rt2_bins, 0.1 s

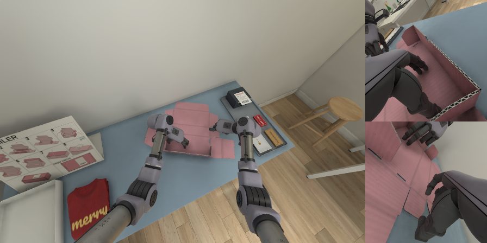R 628 -156 28, 32 11 -94, 10 98 15, 30, tips 15 15 108, 24 77 109, 5 44 74, -11 40 66, -27 37 60. L 511 83 18, -4 1 -100, 7 100 1, 84, tips 15 2 124, 25 -96 125, 5 -97 125, -11 -40 66, -27 -38 59. Base. Camera 227 10 795, 49 7 -87, 14 -99 0

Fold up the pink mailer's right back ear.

0 128 128 126 128 128 128 176 128 128 128 128 128 128 128 128 128 128 128 128 128 128 128 128 128 128 128 128 128 19 128 128 128 128 128 128 128 128 128 128 128 128 128 128 128 128 128 128
